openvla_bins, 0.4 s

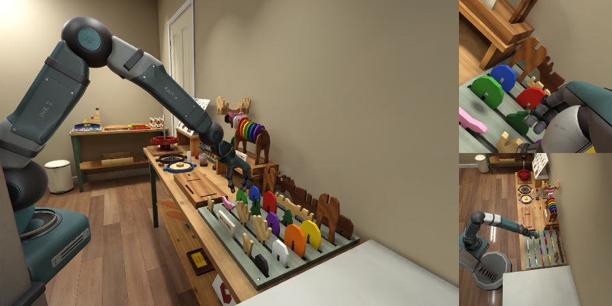R 31 126 783, -3 96 26, 88 -10 47, 24, tips 15 28 124, 24 66 125, 6 67 125. Base. Camera 1254, 3 -96 -26

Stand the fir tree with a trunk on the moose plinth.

145 128 135 128 128 128 64 128 128 128 128 128 128 128 128 128 128 128 128
